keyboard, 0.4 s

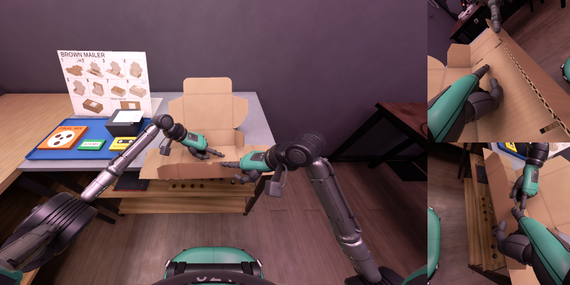R 117 428 206, 14 98 -11, -77 18 61, 0, tips 38 83 86, 21 149 89, 6 36 72, -9 33 67, -19 34 62. L -61 503 352, 1 100 1, -100 1 -5, 0, tips 36 -84 86, 28 -146 94, 4 -35 70, -9 -33 67, -20 -34 62. Base. Head 0 41. Camera 1285, 0 75 66, 100 0 0

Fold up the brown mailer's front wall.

R> d43 f19 s23 i3 q13 j5 index 13 -4 7 L> z3 thumb 0 10 5 index -3 -8 -10 middle 3 0 3
